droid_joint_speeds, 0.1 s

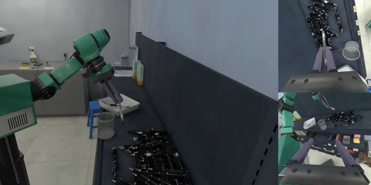R joints 22 95 8 126 -30 62 -14, 310 -78 251, 18 85 -50, 82 -41 -39, 80. L joints -28 127 58 89 -84 96 -37, 477 281 224, 43 27 -86, -77 -39 -51, 10. Torso joints 865. Camera 897 -178 511, -53 76 -38, 80 59 5

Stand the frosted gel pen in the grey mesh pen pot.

[0.00, 0.01, 0.00, 0.00, 0.01, 0.00, 0.00, 0.00, 0.11, -0.05, 0.05, 0.11, -0.01, 0.41, -1.03, 1.00, -0.001]
